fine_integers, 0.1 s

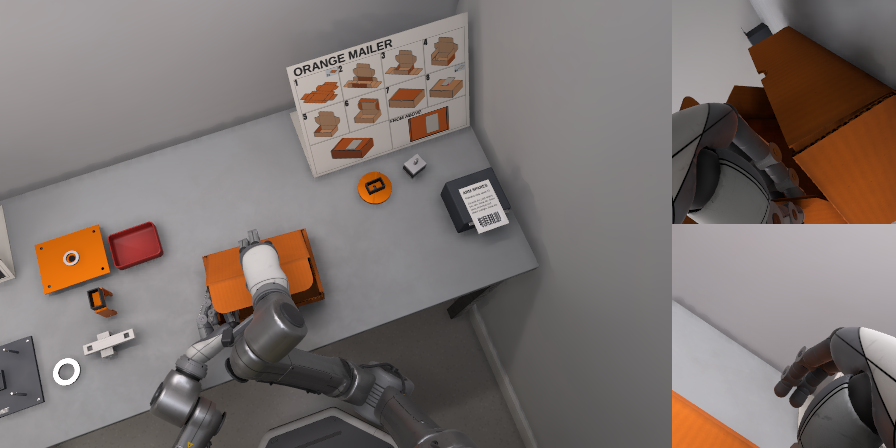R 548 -55 1012, 25 -2 -97, 97 -4 25, 59, tips 12 13 134, 26 88 135, 7 89 135, -11 44 71. L 557 54 886, 99 -11 -8, 11 99 0, 0, tips 17 -40 133, 25 -53 134, 9 -54 134, -11 -47 60. Base. Camera 237 -107 2099, 30 -10 -95, -33 -94 0
54837,-5546,101161,21255,20300,2543,5887,1246,1328,13408,2571,8818,13493,669,8852,13490,-1071,4359,7128,55746,5385,88579,919,16509,-887,0,1697,-4017,13268,2505,-5298,13410,853,-5360,13399,-1075,-4695,6033,0,0,0

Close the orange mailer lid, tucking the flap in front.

54833,-5154,100797,21224,20351,2593,5914,1247,1342,13406,2566,8784,13495,665,8841,13493,-1072,4391,7052,55764,5319,88455,927,16561,-876,0,1100,-7035,11770,1986,-3410,12423,562,-4337,12853,-1074,-4701,6035,-6,-6,2
